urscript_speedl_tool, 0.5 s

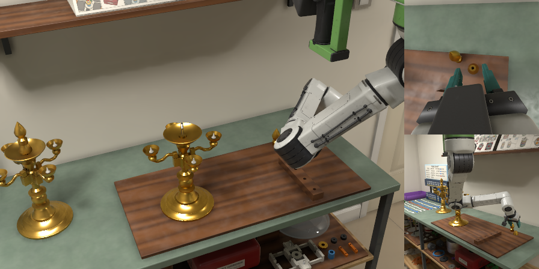R 323 941 1485, -36 79 50, 81 0 59, 48. Base. Camera 1035, -2 54 84, 100 4 0

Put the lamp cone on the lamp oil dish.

speedl(in_tool([-0.001, 0.005, -0.001, 0.17, 0.00, -0.22]), a=5)
rq_move(124)
set_base([0.000, 0.000, 0.000])
